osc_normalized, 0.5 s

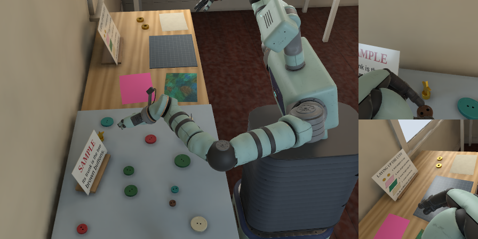R 402 -344 326, 74 41 -54, 24 -90 -36, 81, tips 13 -10 103, 18 89 104, 3 90 105. L 721 40 71, 39 -58 -72, -83 -55 -1, 9, tips 13 -25 104, 13 -55 105, 6 -37 55. Base. Camera 579 1052 994, -4 -74 -67, -100 7 -1

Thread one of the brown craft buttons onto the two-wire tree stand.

[0.000, 0.000, 0.000, 0.000, 0.000, 0.000, -1.00, 0.000, 0.000, 0.000, 0.000, 0.000, 0.000, 0.000, 0.000, 0.000, -0.639, 0.048, 0.252, -0.006, 0.000, -0.558, 1.00, 0.005, -0.031, -0.007, 0.007, 0.027, -0.007, 0.000, -0.001, -0.008, 0.000, 0.000, 0.000]
